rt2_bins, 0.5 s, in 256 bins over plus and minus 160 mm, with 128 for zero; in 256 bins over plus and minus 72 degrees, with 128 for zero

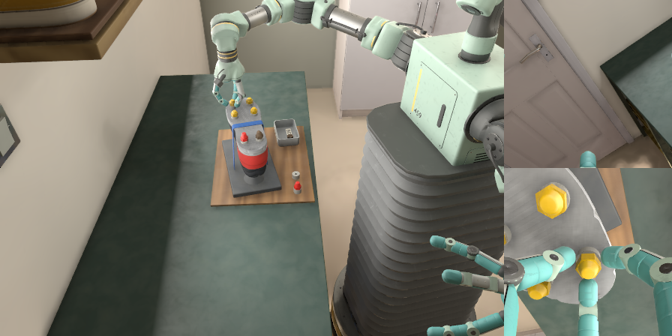R 553 -381 218, 0 0 -100, 50 -86 0, 27, tips 0 -21 147, 19 11 146, -18 11 147. L 359 477 370, 89 -45 -7, -45 -89 -2, 142, tips 0 82 147, 71 -41 147, -71 -41 147. Base. Camera 679 778 927, -11 -75 -65, -98 20 -6

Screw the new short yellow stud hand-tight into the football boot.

0 128 128 128 128 128 106 251 128 130 128 124 126 128 130 127 128 128 128 128 128 128 128 0 128 128 128 128 128 128 128 128 128 128 128 128
